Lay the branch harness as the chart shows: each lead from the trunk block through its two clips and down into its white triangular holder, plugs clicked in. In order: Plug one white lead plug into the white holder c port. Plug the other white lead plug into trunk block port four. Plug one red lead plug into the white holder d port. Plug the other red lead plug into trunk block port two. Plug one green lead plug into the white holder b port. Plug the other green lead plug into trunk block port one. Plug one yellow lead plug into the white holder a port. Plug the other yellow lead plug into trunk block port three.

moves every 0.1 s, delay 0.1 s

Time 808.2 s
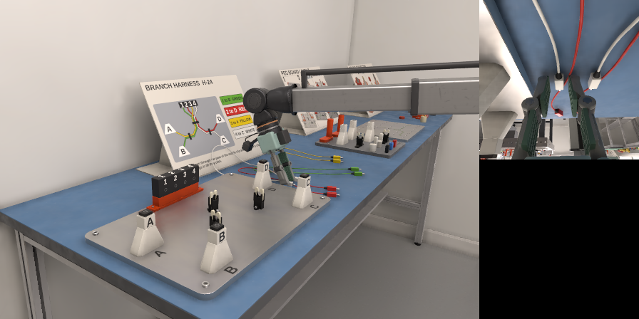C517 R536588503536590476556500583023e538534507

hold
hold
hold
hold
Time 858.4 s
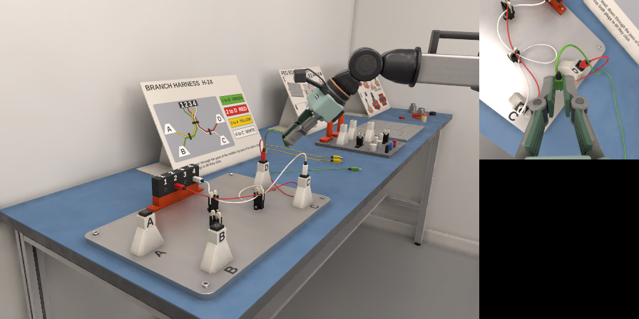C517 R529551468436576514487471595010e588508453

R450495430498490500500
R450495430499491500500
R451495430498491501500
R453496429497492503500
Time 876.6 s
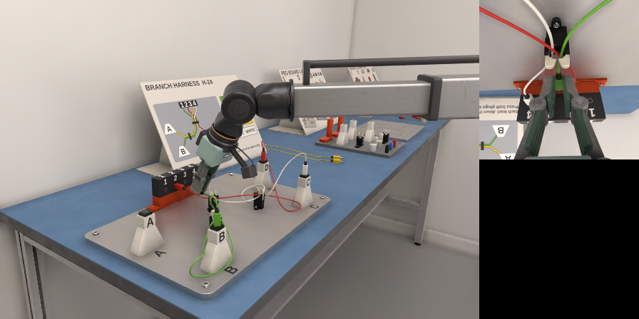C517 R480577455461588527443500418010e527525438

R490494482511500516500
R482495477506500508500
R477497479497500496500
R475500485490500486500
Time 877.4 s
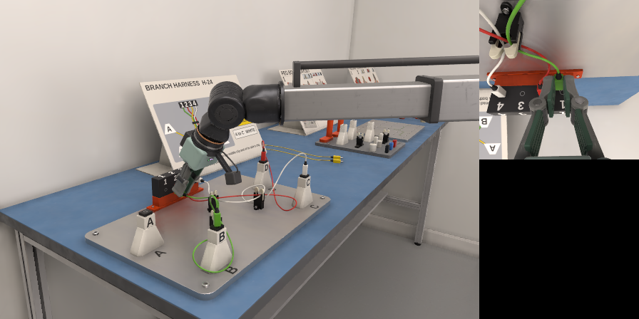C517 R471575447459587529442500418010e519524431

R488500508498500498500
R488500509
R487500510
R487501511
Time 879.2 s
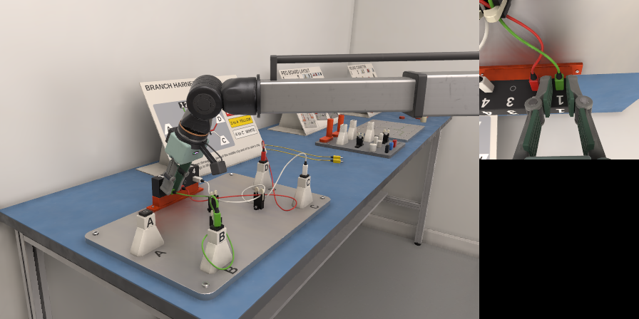C517 R465575451464590524443499418019e510523436

hold
R501492499
R504482499500501501500
R513469507497507504500
R524462519493514508503
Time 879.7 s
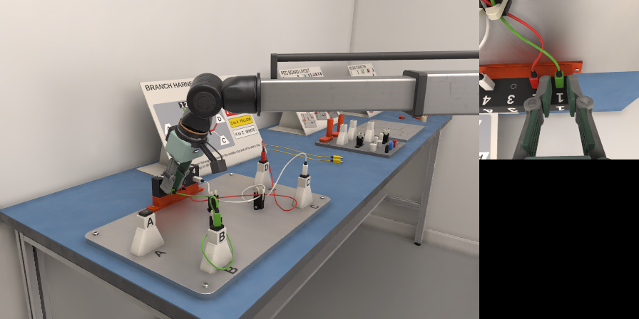C517 R465573451464590524443499418019e511521436

R536459533487522513500
R544458543482528516500
R550460548479532518500
R552461551476533518500
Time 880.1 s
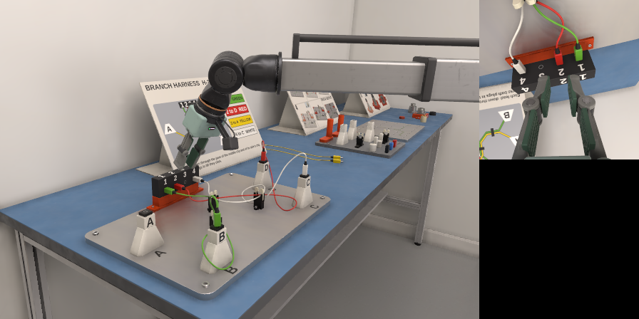C517 R474561458458588522429484431022e523511444

R553463552476533518500
R553466553476533516500
R554471554477533514500
R555477555478533512500
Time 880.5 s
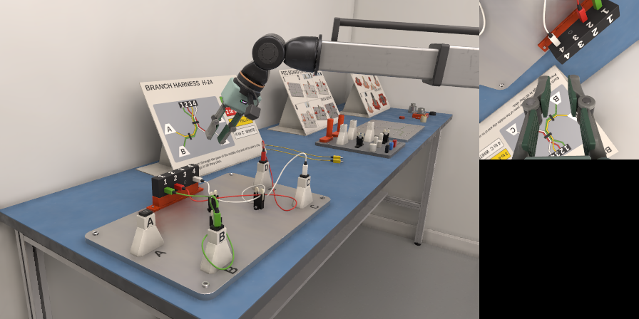C517 R493548477448584516416453473022e550501465

R557485556479533510500
R559490557481533508500
R560495558482534507500
R560498559483534505500
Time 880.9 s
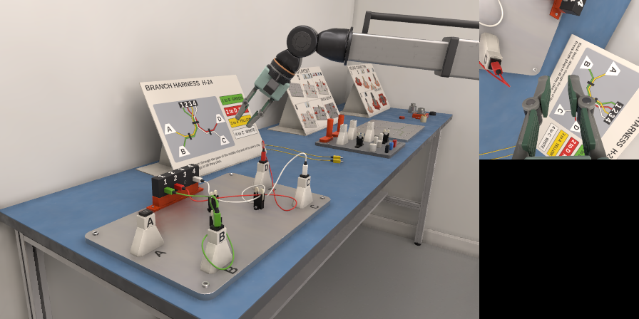C517 R511543494445581517420442515022e568499479

R559502559483534503500
R559505558483534500500
R558510556482534494500
R558515554480535489500
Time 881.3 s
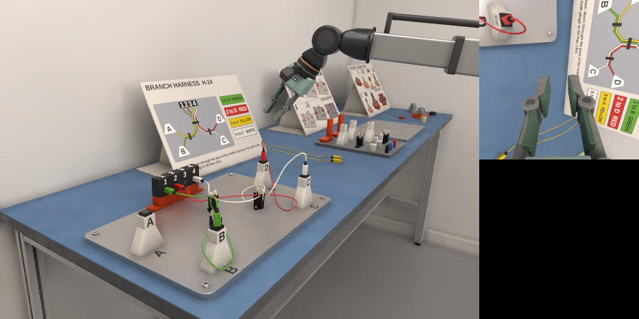C517 R529543513449583521434446553022e583498493

R557520553479535482500
R556524552479536477500
R555526551480537472500
R555527550482538469500
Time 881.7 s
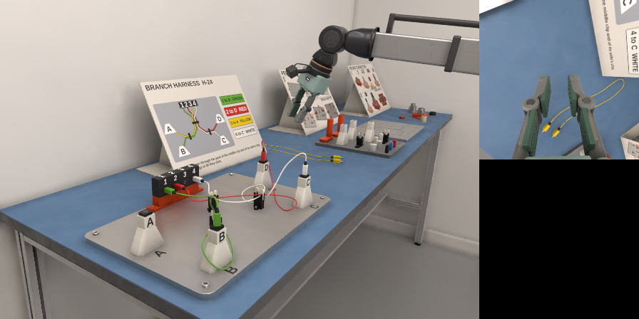C517 R545549527468593517450468581022e585498506

R555527550485538467500
R556527550488538466500
R554527549492537465500
R553528547495536465500
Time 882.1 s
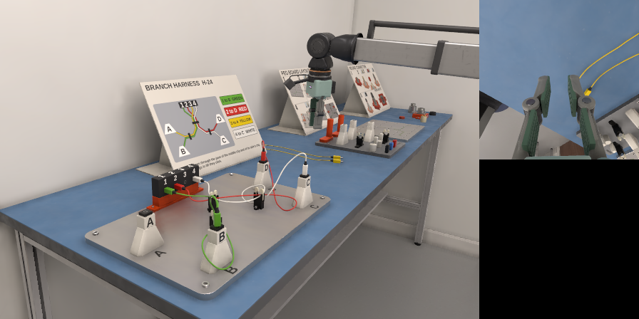C517 R562557543505600505482496598022e580502527

R543533539497529470500
R531539528499521477500
R518539517500512486500
R509535508
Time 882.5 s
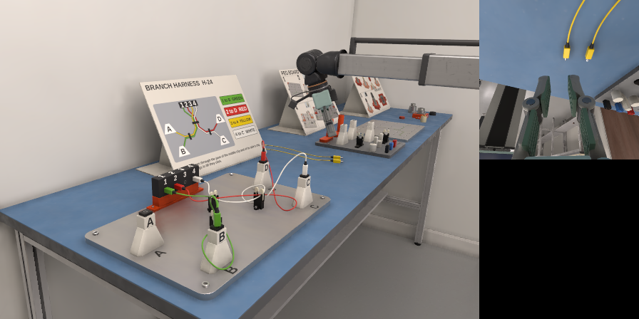C517 R578569557539592492518501598022e575518547

R503523503
R501513501
hold
hold
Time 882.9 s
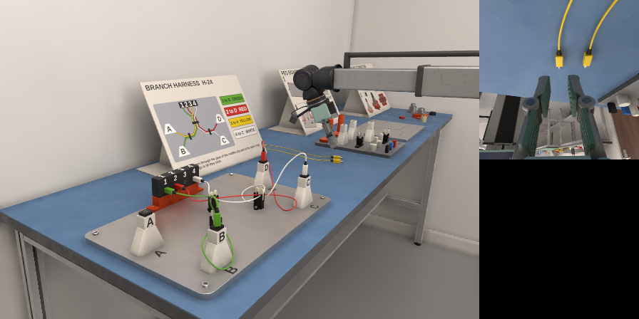C517 R579576558542590491522500598022e575524548

hold
R502506500
R504512499
R507522499500501500500
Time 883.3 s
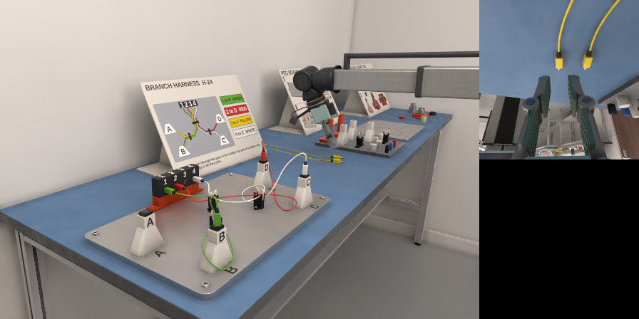C517 R579577558542590491521500598022e575524548

R508528499
R506528499
R504523500500501500500
R501514500
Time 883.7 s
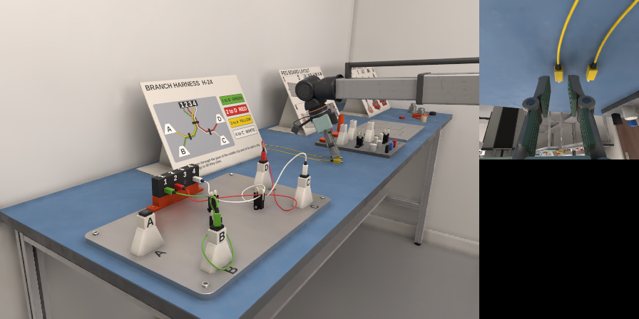C517 R582586558542590491522500597022e577532548

hold
hold
hold
R500500500500500500478
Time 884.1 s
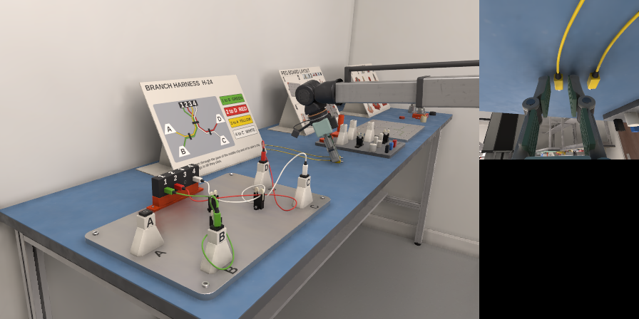C517 R582588558542590490523500597022e577534548

hold
hold
hold
hold
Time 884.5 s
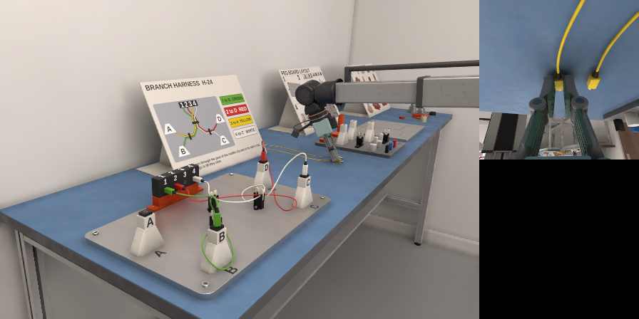C517 R582588558542590490523500597010e577534548

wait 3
R500490500
R499480498500500501500
R493469486501497507500
R485464471503495515500
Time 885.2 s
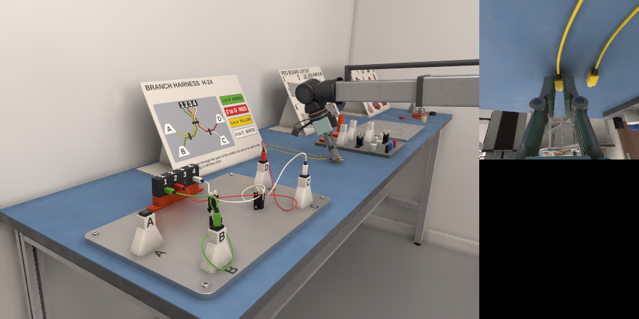C517 R582584558542590490523500597010e578529547

R476464453505491524500
R470467441507488530500
R465470433509486534500
R463471430510486536500
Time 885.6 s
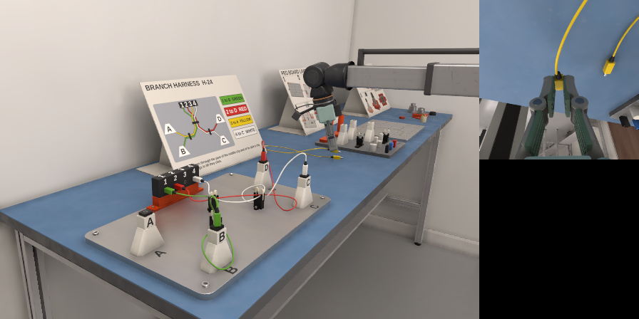C517 R576575546524597497515499599010e583518534

R462470428511486537500
R462469428512486536500
R462469428514486536500
R462469428515486535500
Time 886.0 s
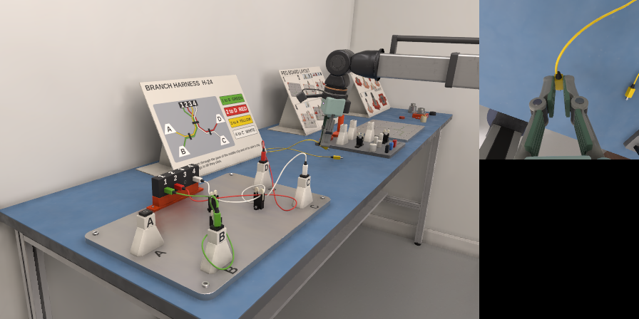C517 R564565524485599509502491600010e594510507

R461472428514486532500
R460474428513487528500
R457479428511487522500
R455483429509487516500
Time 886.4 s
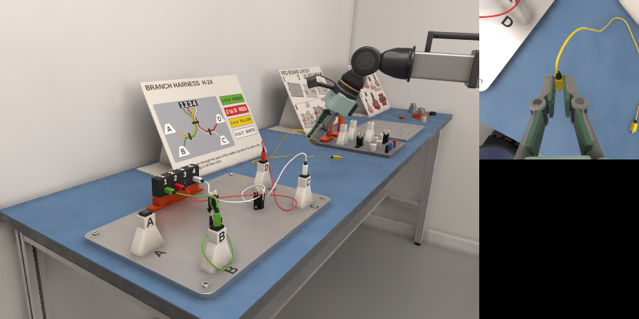C517 R552556502451585519493474596010e603509482

R453488429506487509500
R451491429504487505500
R450494429502487502500
R450495430501487500500
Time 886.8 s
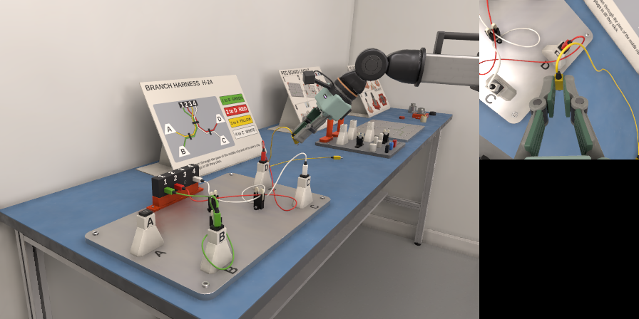C517 R538551480438576518484465592010e597509463

R450495430501487500500
R450495430501488500500
R450495429501488500500
R450495430501488500500
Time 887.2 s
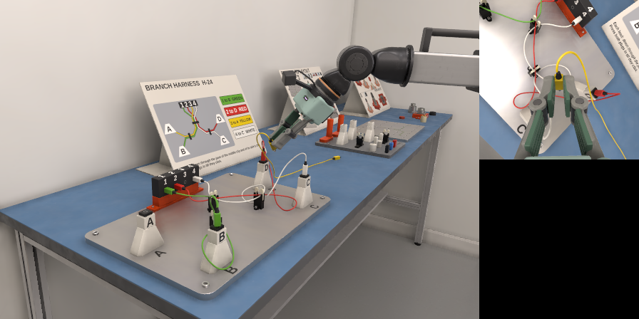C517 R520550455435576510471463588010e580507445

R450496431500488501500
R448497433498489503500
R444498437494492506500
R440500442489495510500
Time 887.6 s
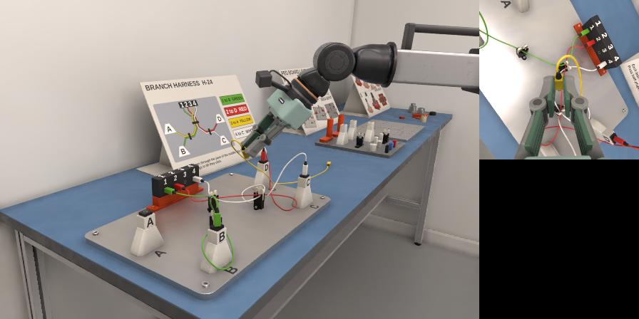C517 R504549434434575502460463584010e565507431

R434503449481499513500
R430506455474502516500
R427509461468504517500
R429512466466504517500
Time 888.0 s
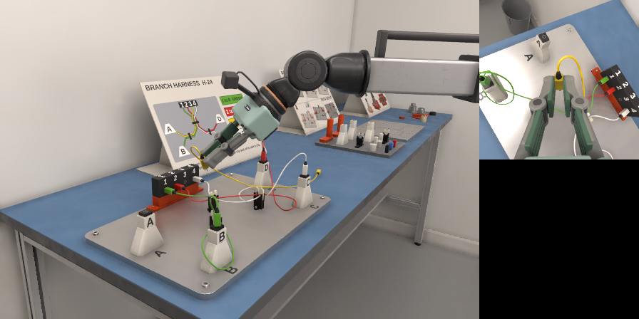C517 R483549417424564487463475590010e549514425

R443519475471503514500
R460525484479503510500
R479527493488502506500
R491524497
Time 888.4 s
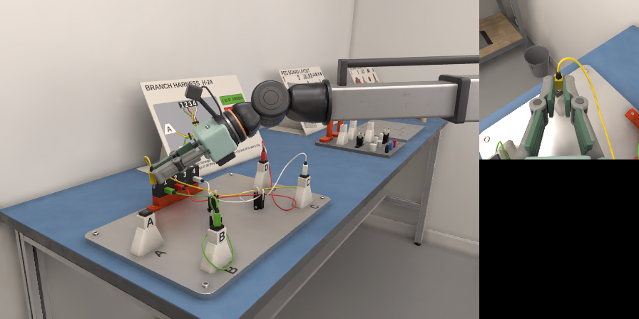C517 R467554409416548474468496595010e539525425

hold
R499508500
hold
hold
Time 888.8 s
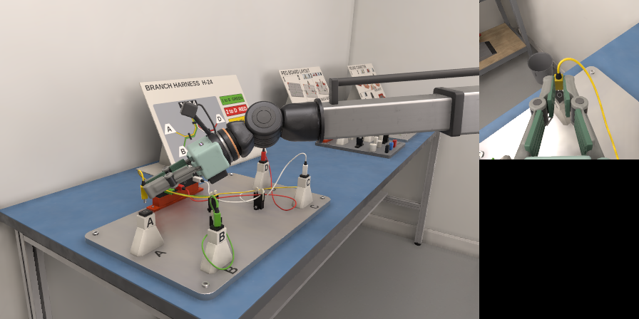C517 R465560409415545473469500595010e538532425

hold
hold
R501506500
R501511501
R501515501500500501500
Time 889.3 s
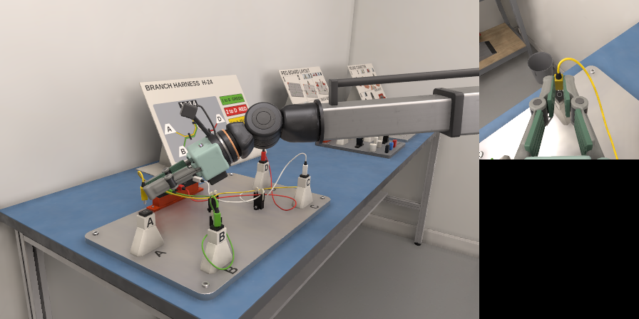C517 R465561409415545473469500595010e538534425

R500516501
R500516500
R500517500500500500500
R500516500
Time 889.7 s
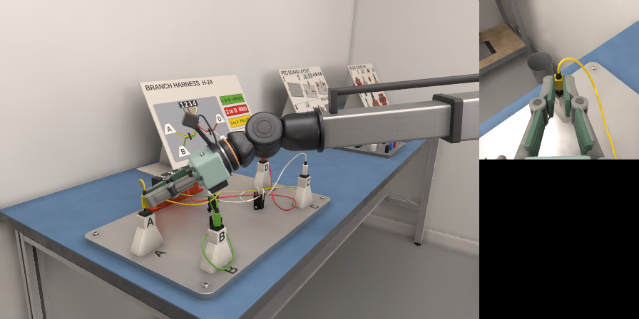C517 R465565409414543473469500595010e538538425

hold
R499508500
R499501500
R499500500
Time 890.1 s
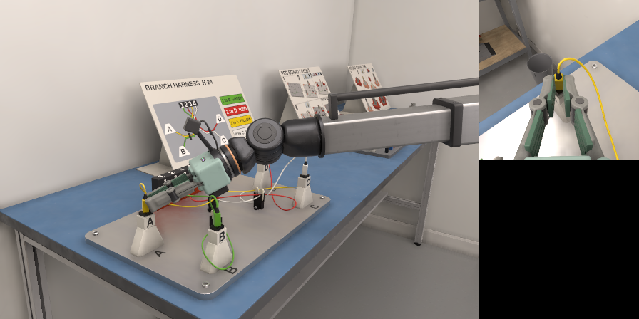C517 R465567409414542472469500595010e538539425

hold
hold
hold
R500500501500500500512
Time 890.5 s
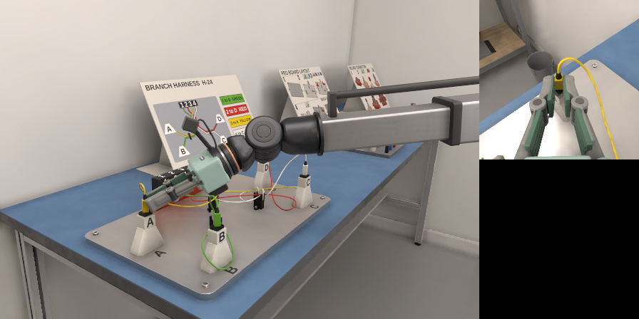C517 R465566409415544472469500595010e538538425

hold
hold
hold
hold
hold
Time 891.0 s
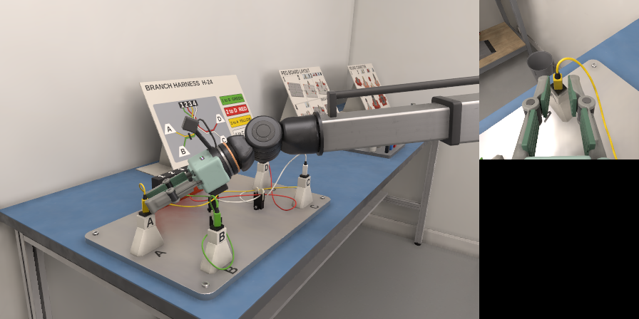C517 R465566409415544472469500595022e538538425

R504497501
R511491503
R521484511505499498500
R532479523514498494500
R539477536525495490500
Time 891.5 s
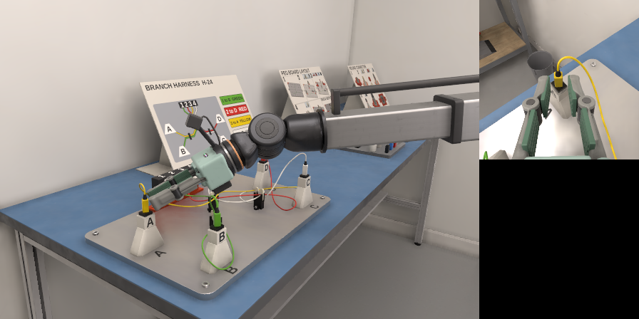C517 R469564411415545473469498595022e543534427

R544478547535492485500
R545481554540490482503
R546483558540488480500
R547485560536489480500
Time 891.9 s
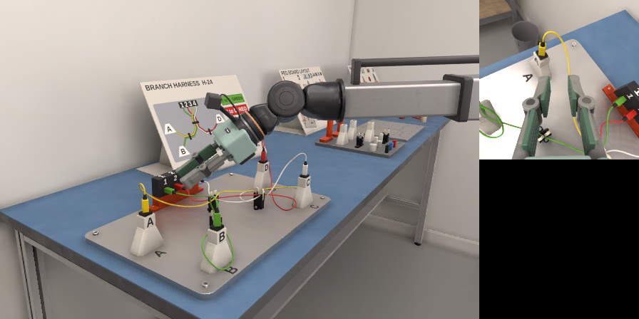C517 R480558422423562483460475588022e549521431

R549488563530490482500
R550491564524493485500
R551494565517495489500
R552496566512498491500
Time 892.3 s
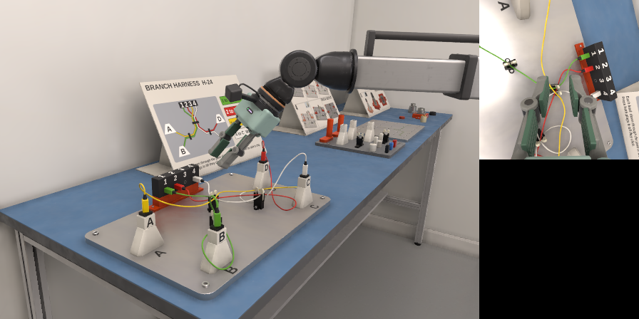C517 R495554441438578500445456570025e555509439

R553498566508500491500
R553498567506502486500
R554498567504503480500
R554496567504503473500
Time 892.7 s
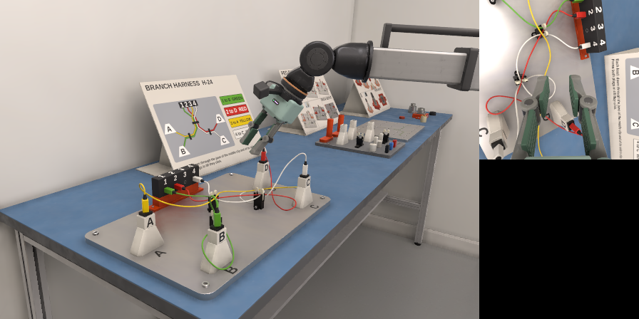C517 R512552462446584509439454565025e567506453

R555495567503503466500
R555495566502503462500
R554495565502503459500
R548502556501503463500
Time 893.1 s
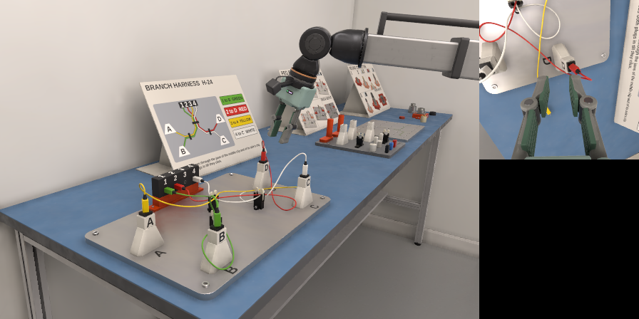C517 R529551483475596513429473565025e567499469

R536515542501503471500
R523526527501502481500
R512530513
R505524506
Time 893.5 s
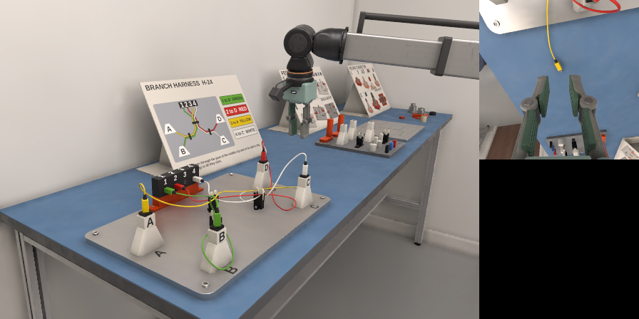C517 R542556499510598515426498567025e560502483

R502515502500500498500
hold
R499502500
hold
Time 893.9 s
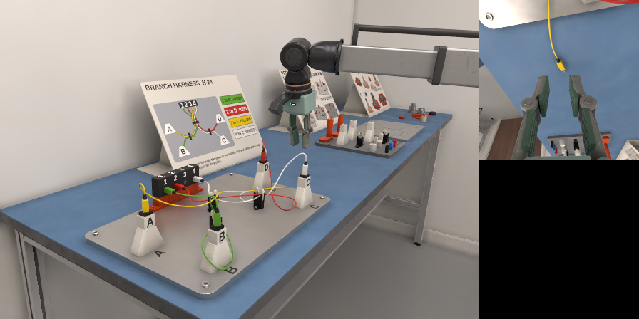C517 R543560499513598515426500567025e559506484

hold
hold
R502505502502497499500
R505511505504493498500
R511523510509485496500
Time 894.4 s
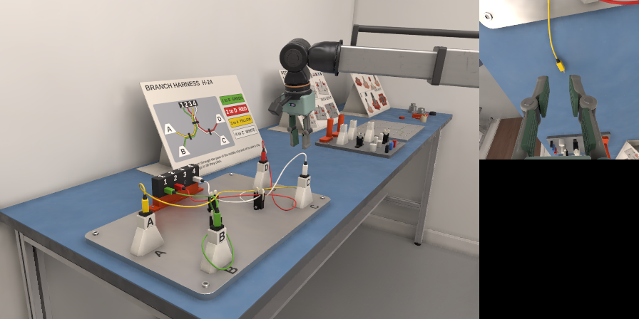C517 R543562500514598516424499565025e559507483

R516533514513478493500
R518542517515474491500
R518546519515475490500
R515547517511482492500
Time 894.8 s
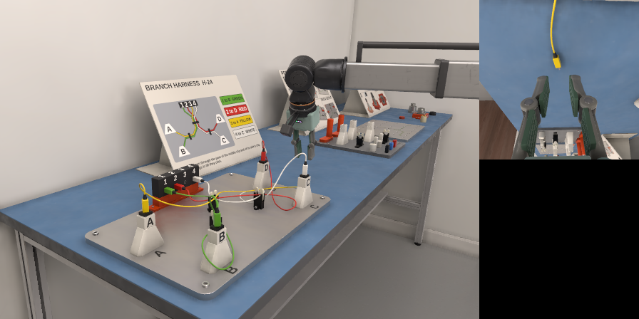C517 R548573505515593533411498545025e563519479

R511544514507489495500
R506536509
R503527505
R501517502
